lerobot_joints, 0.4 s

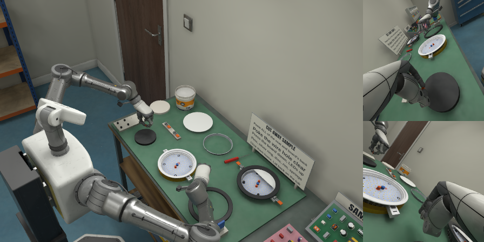R joints 48 80 -81 113 -50 -18 129, 600 -228 74, 44 29 -85, 71 47 53, 0, tips 22 47 87, 19 51 134, 7 47 81, -11 44 71. L joints 68 74 -75 113 103 -41 -25, 600 232 78, 0 -3 -100, -33 94 -3, 0, tips 18 -41 122, 19 -63 123, 7 -48 71, -11 -45 64. Torso joints 660. Base. Camera -202 -1000 1402, 49 57 -66, 76 -65 0
{"right_j1.pos": 48.4, "right_j2.pos": 79.5, "right_j3.pos": -81.1, "right_j4.pos": 113.4, "right_j5.pos": -49.9, "right_j6.pos": -17.7, "right_j7.pos": 128.9, "right_grip.pos": 0, "right_thumb_x.pos": 22.5, "right_thumb_y.pos": 47.4, "right_thumb_z.pos": 86.7, "right_index_x.pos": 18.6, "right_index_y.pos": 51.2, "right_index_z.pos": 134.3, "right_middle_x.pos": 6.7, "right_middle_y.pos": 47.3, "right_middle_z.pos": 80.5, "right_ring_x.pos": -11.1, "right_ring_y.pos": 43.6, "right_ring_z.pos": 71.3, "left_j1.pos": 68.1, "left_j2.pos": 73.8, "left_j3.pos": -75.4, "left_j4.pos": 113.5, "left_j5.pos": 103.4, "left_j6.pos": -40.8, "left_j7.pos": -25.1, "left_grip.pos": 0, "left_thumb_x.pos": 18.1, "left_thumb_y.pos": -41.1, "left_thumb_z.pos": 121.8, "left_index_x.pos": 18.8, "left_index_y.pos": -62.8, "left_index_z.pos": 123.3, "left_middle_x.pos": 6.8, "left_middle_y.pos": -47.5, "left_middle_z.pos": 71.4, "left_ring_x.pos": -10.5, "left_ring_y.pos": -45.1, "left_ring_z.pos": 63.7, "t1.pos": 659.8, "forward.pos": 0.0, "left.pos": 0.0, "turn_left.pos": 0.0}

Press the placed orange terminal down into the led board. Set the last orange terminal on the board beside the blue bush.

{"right_j1.pos": 48.3, "right_j2.pos": 79.4, "right_j3.pos": -81.1, "right_j4.pos": 113.4, "right_j5.pos": -49.9, "right_j6.pos": -17.8, "right_j7.pos": 128.9, "right_grip.pos": 0, "right_thumb_x.pos": 22.9, "right_thumb_y.pos": 47.4, "right_thumb_z.pos": 86.4, "right_index_x.pos": 18.1, "right_index_y.pos": 51.3, "right_index_z.pos": 134.3, "right_middle_x.pos": 6.5, "right_middle_y.pos": 47.1, "right_middle_z.pos": 80.7, "right_ring_x.pos": -11.1, "right_ring_y.pos": 43.6, "right_ring_z.pos": 71.2, "left_j1.pos": 72.9, "left_j2.pos": 63.4, "left_j3.pos": -80.0, "left_j4.pos": 117.0, "left_j5.pos": 86.5, "left_j6.pos": -38.5, "left_j7.pos": -2.9, "left_grip.pos": 0, "left_thumb_x.pos": 18.6, "left_thumb_y.pos": -46.4, "left_thumb_z.pos": 120.1, "left_index_x.pos": 19.5, "left_index_y.pos": -57.1, "left_index_z.pos": 121.0, "left_middle_x.pos": 6.8, "left_middle_y.pos": -48.5, "left_middle_z.pos": 69.4, "left_ring_x.pos": -10.5, "left_ring_y.pos": -45.6, "left_ring_z.pos": 62.2, "t1.pos": 659.7, "forward.pos": -0.2, "left.pos": 0.0, "turn_left.pos": 0.0}
